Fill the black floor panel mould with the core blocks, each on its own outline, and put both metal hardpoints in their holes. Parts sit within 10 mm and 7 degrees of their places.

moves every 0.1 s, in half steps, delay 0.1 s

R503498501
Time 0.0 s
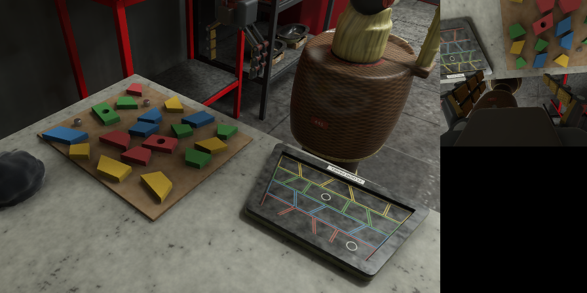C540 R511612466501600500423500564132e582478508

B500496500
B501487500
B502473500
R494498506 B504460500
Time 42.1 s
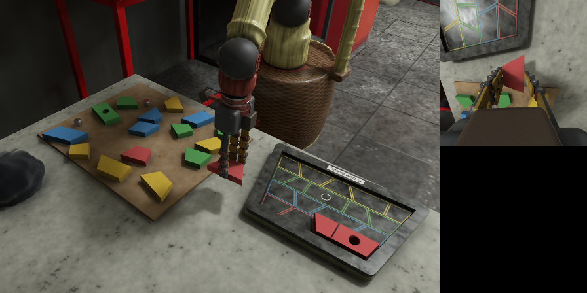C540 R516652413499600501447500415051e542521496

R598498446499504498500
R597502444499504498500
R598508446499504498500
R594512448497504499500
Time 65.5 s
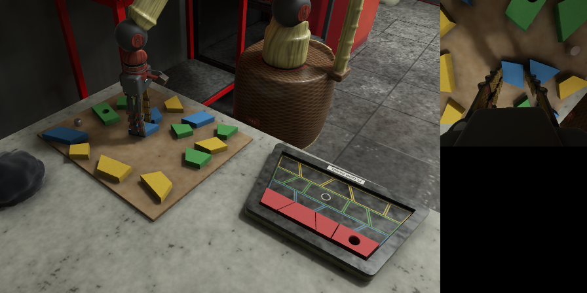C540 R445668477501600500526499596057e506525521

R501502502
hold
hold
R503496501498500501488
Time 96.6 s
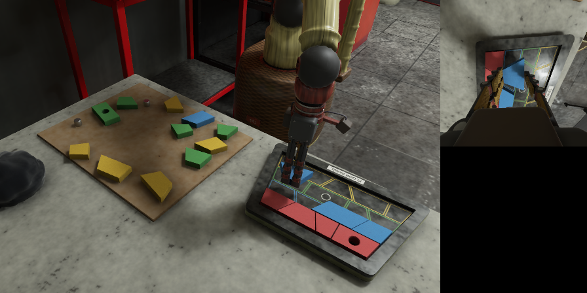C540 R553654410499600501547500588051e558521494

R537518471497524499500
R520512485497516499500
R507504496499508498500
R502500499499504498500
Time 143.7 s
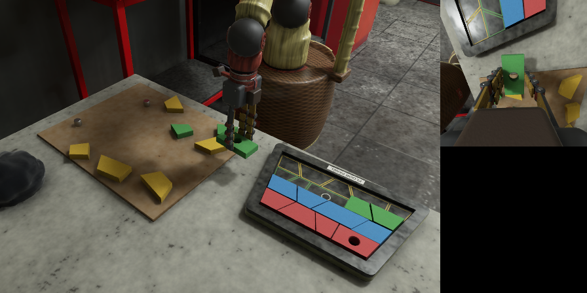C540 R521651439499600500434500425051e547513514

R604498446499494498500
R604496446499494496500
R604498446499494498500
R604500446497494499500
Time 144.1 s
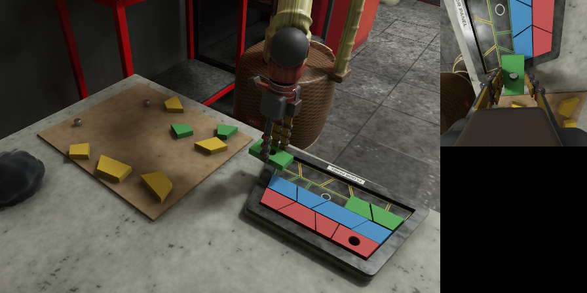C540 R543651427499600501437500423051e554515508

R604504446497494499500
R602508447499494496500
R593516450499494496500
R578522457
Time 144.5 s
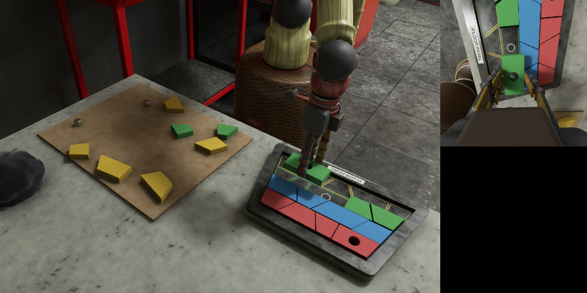C540 R563654416499600501440500420051e563519500

R558522470497496499500
R536516482
R516508492
R506502498
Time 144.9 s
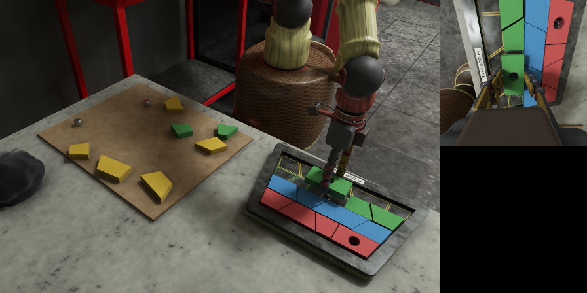C540 R572658412500600500442500419051e566523495

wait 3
R499496503
hold
R495494504
hold
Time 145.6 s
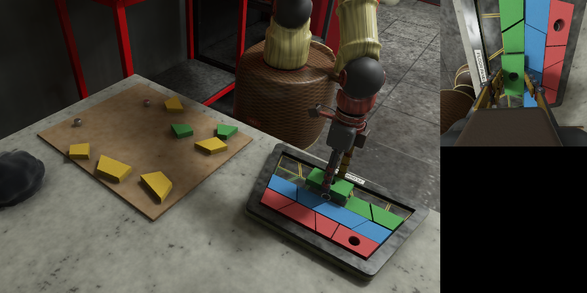C540 R572658412500600500442500419051e566523495

hold
hold
R501502502
R501506502
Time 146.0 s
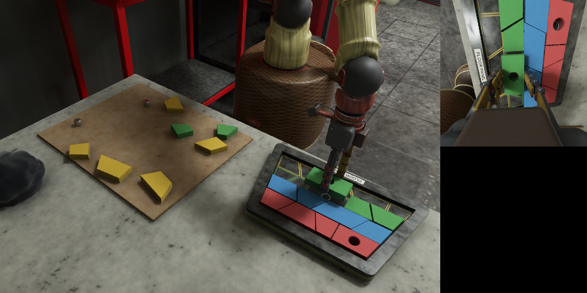C540 R572658412500600500441500419051e566523495

R501512502
R501514502
R501514502497500503500
R500512500492500507500
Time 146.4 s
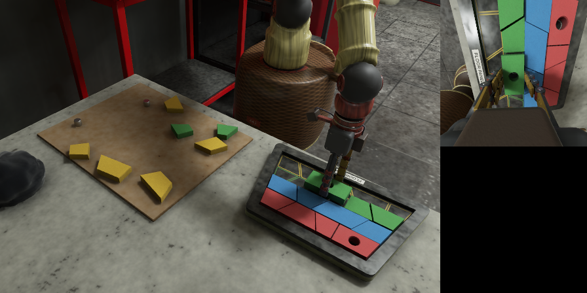C540 R572662412499600499441499419051e567525493

R502510499485498511500
R504508501479498513500
R506504504479500513500
R504502505484500509510
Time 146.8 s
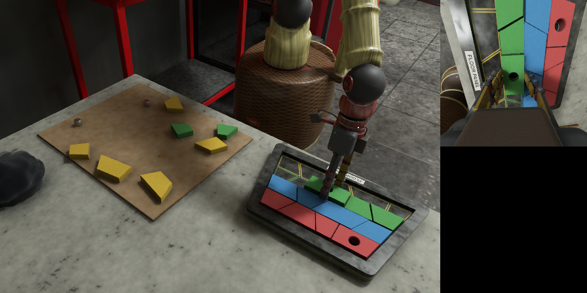C540 R573664411491599487443484420051e570524497

R501500504491500505509
hold
hold
hold
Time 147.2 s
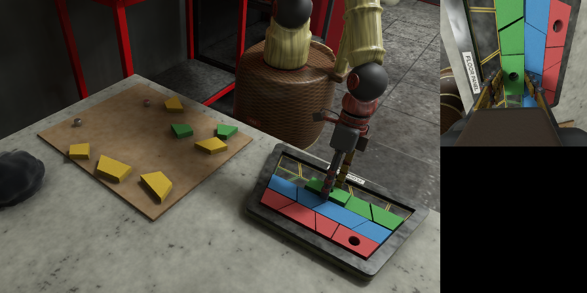C540 R573665411488598483443480420051e570523498

hold
hold
hold
hold
hold
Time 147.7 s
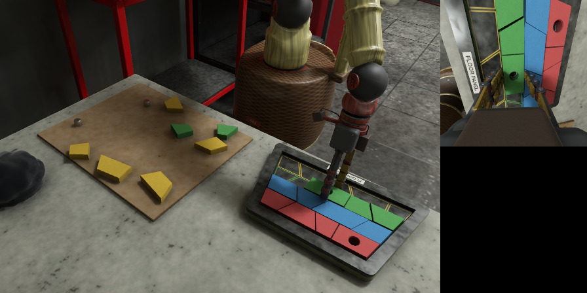C540 R573665411488598483443480420059e570523498

R501494502
R501484502
R497472505
R484454514500504500500
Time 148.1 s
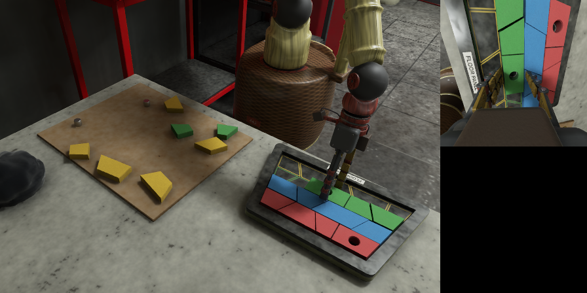C540 R573663411488598483443480420060e570522500

R464444525502506499500
R440448541503510497500
R420466556505512496500
R409482562505512496500
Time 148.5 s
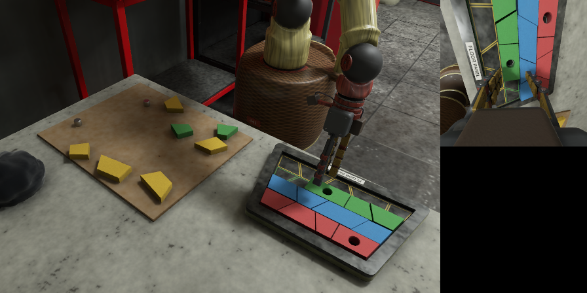C540 R564654418489598485439481423060e565515508

R405492563506512498500
R406498565504512499500
R406498565504512499500
R406498565506514498500
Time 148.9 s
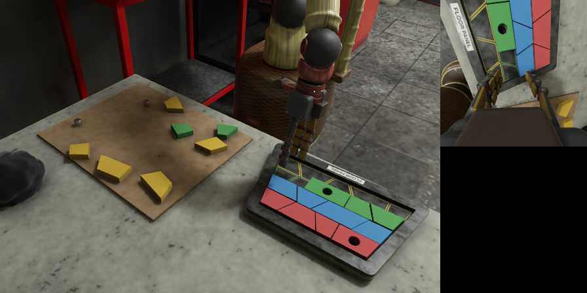C540 R544653430490599488432485428060e557512516

R405496563506514498500
R405498563505512496500
R406498565503512497500
R406498565504512499500
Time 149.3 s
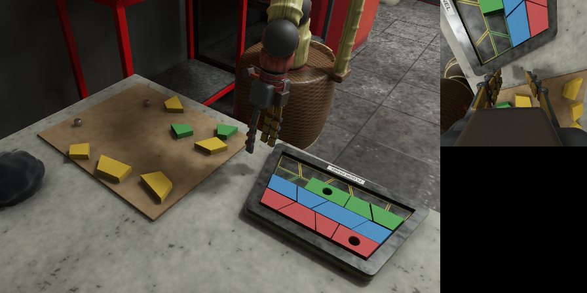C540 R525653443493599492426490434060e550510522

R406496565504514499500
R406498565506514498500
R406500565506512498500
R405502563504512499500
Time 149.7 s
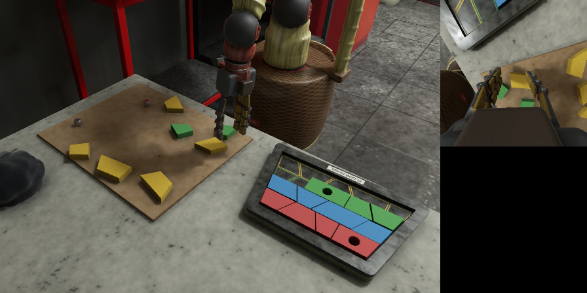C540 R506653456495600495419493441060e543509526

R405504563504512499500
R408510564505514496500
R413518561505514496500
R424524551504512499500
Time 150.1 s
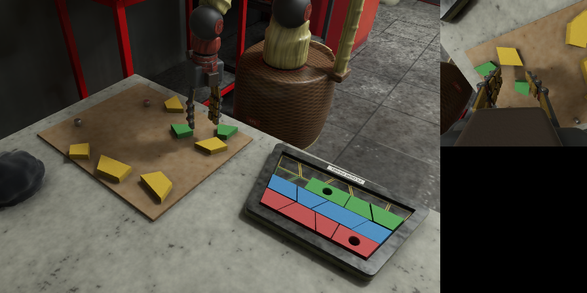C540 R487655469498600498414498449060e534511528

R440526541504510499500
R461522528502508499500
R478516516502506499500
R492508507
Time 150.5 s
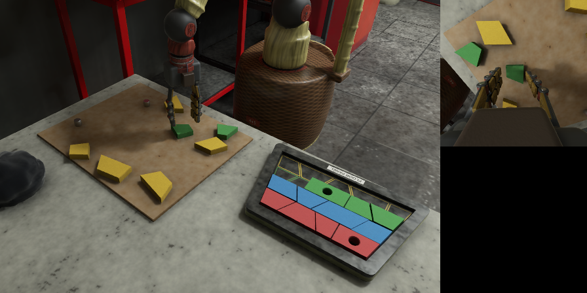C540 R476660476500600499411500454060e527514527

hold
hold
hold
hold
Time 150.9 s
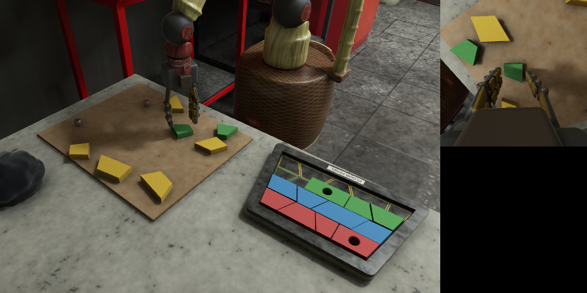C540 R475661476500600500411500455060e526514526

hold
R503498501
hold
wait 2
R501506502
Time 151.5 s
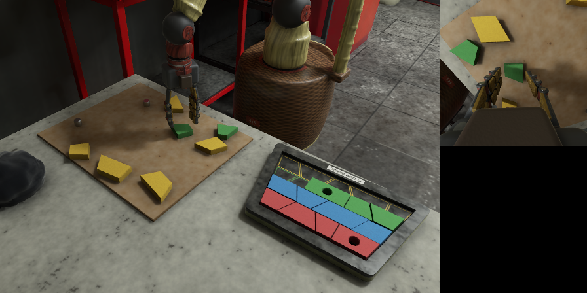C540 R475661476500600500411500455060e527514526

R501518502
R501528502
R501528502
R501522502
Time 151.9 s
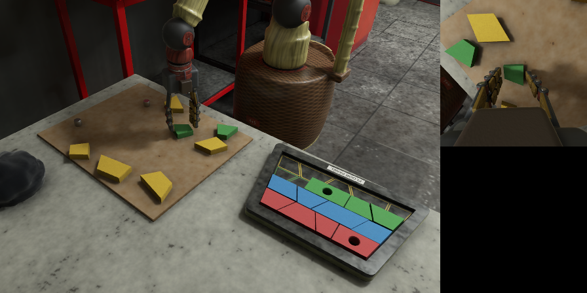C540 R475666476500600500411500455060e524517524

R501514502
hold
hold
R501496502500502500485
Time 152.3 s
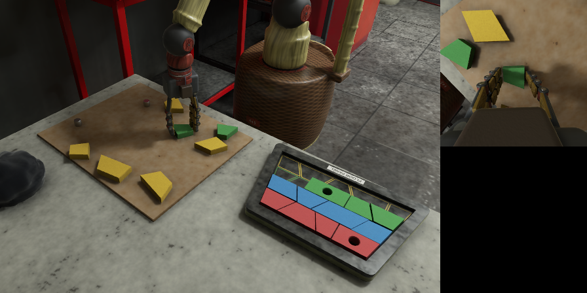C540 R476668476500600500411500455060e523518523

hold
hold
hold
hold
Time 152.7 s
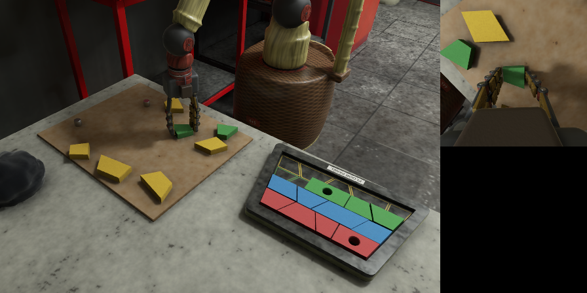C540 R476668476500600500410500456053e523518523

hold
hold
hold
R501496502498500501492
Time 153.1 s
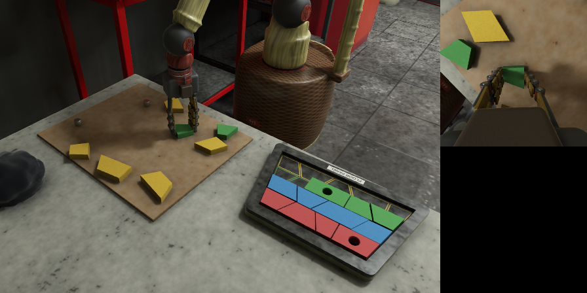C540 R476668476500600500410500456051e523518523

R501484502
R501470502
R509444497
R522428489502498499500
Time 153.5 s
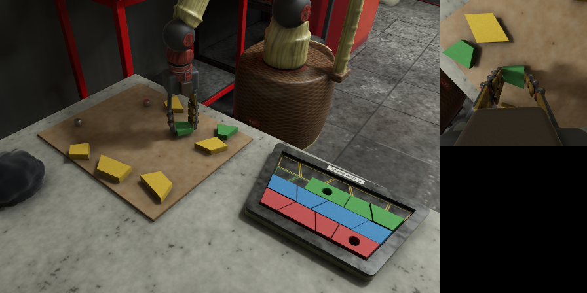C540 R476663476500600499410500456050e526515526

R549428469500496500500
R576446449500492500504
R596470439500486500500
R599486436501484497500
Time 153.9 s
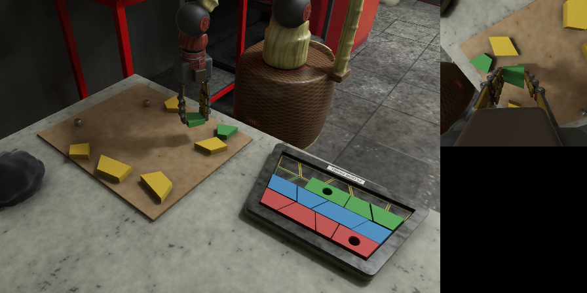C540 R490652467499600500413499451050e537510527

R601496437499482496500
R599496436499482496500
R599498437499482498500
R601498437499482498500
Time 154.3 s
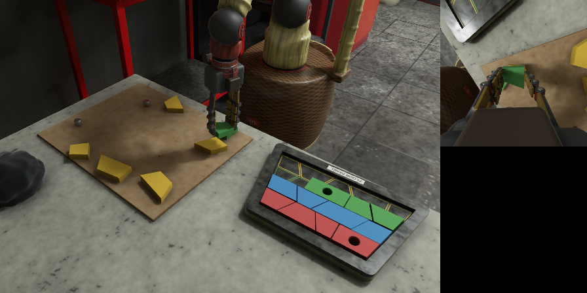C540 R510651453499600501420500440051e544510522

R601500437497482499500
R601498435497484497500
R599500437499482496500
R599504437499482498500
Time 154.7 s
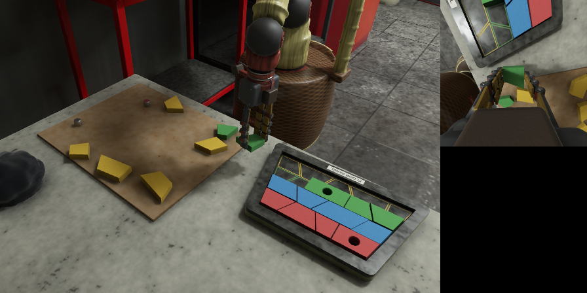C540 R531651440499600501427500431051e550512515

R599508436497482499500
R596512439497482499500
R583518447499484498500
R566522459499484498500
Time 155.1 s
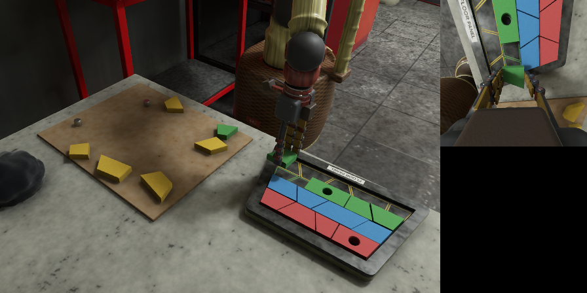C540 R550654427499600501437500423051e557516506

R544522473499488496500
R527516485497492497500
R511506496497496499500
hold
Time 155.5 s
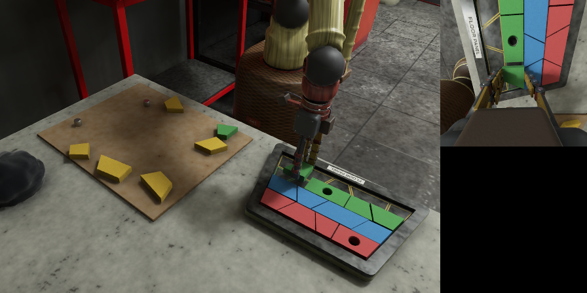C540 R556658423500600500442500419051e559518502

hold
hold
R500502500
R500506500
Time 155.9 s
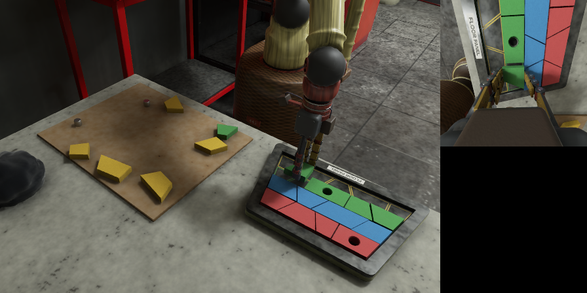C540 R557658423500600500442500419051e559519502

R499512503
R499514503
R501514502495500504500
R502512499490500508500
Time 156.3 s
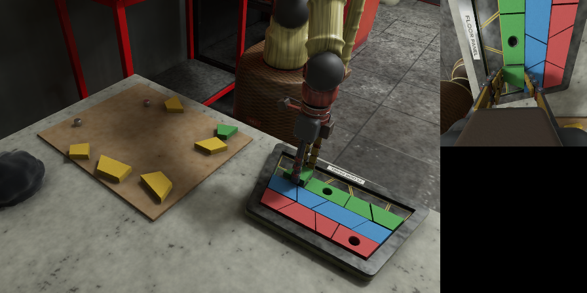C540 R556662422499600499442499419051e560520500

R504510499485500511500
R503508501481500513500
R503506503481500513500
R504504505485500511510
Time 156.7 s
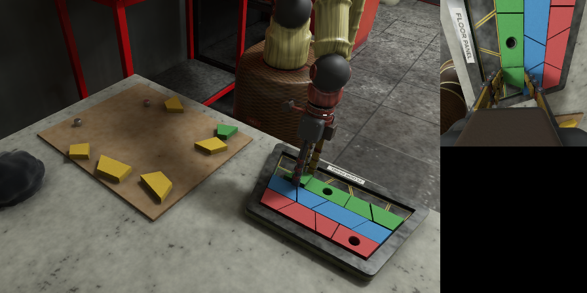C540 R557664422491599487442484420051e563519504

R501500504491500505509
R501498502496500501500
hold
R501496502
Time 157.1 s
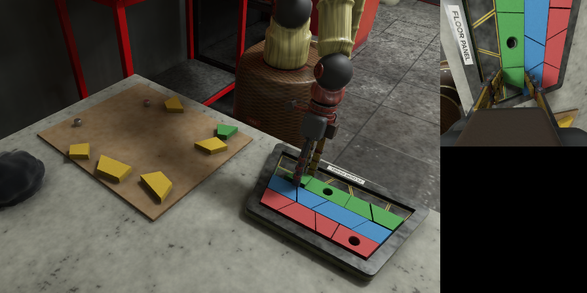C540 R557665422488598483443479421055e563519505

hold
R499494504
R499484503
R497472505500498500500
